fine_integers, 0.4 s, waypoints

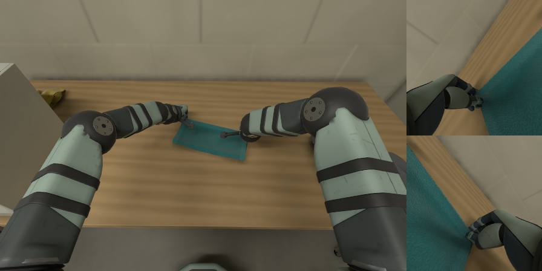R 648 -167 24, 16 -5 -99, 96 -22 17, 0, tips 14 38 102, 18 48 106, 3 46 104, -10 42 102. L 716 81 31, 17 -4 -98, -96 22 -18, 0, tips 14 -38 105, 19 -45 106, 3 -41 105, -10 -38 102. Base. Head 0 50. Camera 133 0 637, 63 0 -77, 0 -100 0
64830,-16707,2423,23487,18634,1422,0,1449,3805,10235,1834,4809,10572,339,4584,10426,-1048,4186,10216,71592,8119,3091,-18785,23706,-2158,0,1377,-3801,10495,1883,-4549,10648,278,-4057,10515,-1046,-3836,10227,0,0,0,-13,8784

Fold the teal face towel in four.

64987,-16764,2343,23482,18623,1442,0,1599,5805,9135,1684,3159,9822,389,3982,10125,-1049,4332,10216,71733,8111,2955,-18784,23692,-2191,0,1627,-6501,8995,1633,-2598,9698,428,-3357,10065,-1046,-3986,10227,2,20,2,-13,8754
